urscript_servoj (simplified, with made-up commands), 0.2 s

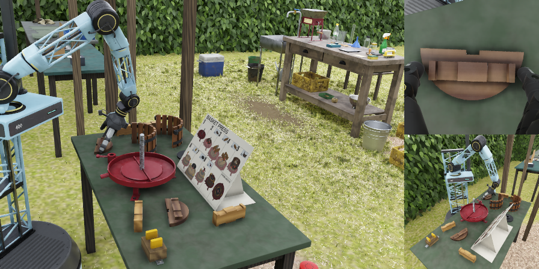R joints -37 52 22 115 -5 42 -57, 271 411 35, -44 -21 -87, -44 90 0, 150, tips 0 -88 176, 30 124 157, 0 85 178, -30 116 165. Torso joints 533. Base. Camera 1347 -1261 909, -28 88 -38, 94 33 6
servoj([-0.6389, 0.9065, 0.3818, 1.9999, -0.0898, 0.7370, -0.9997])
rq_move(5)
set_thumb([0.000, -0.088, 0.176])
set_index([0.030, 0.124, 0.157])
set_middle([0.000, 0.085, 0.178])
set_ring([-0.030, 0.116, 0.165])
set_torso([0.533])
set_base([0.000, 0.000, 0.0000])

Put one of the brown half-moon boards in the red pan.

rq_move(16)
set_thumb([0.000, -0.083, 0.176])
set_index([0.030, 0.125, 0.156])
set_middle([0.000, 0.081, 0.178])
set_ring([-0.030, 0.125, 0.157])
set_base([0.000, 0.000, -0.0003])
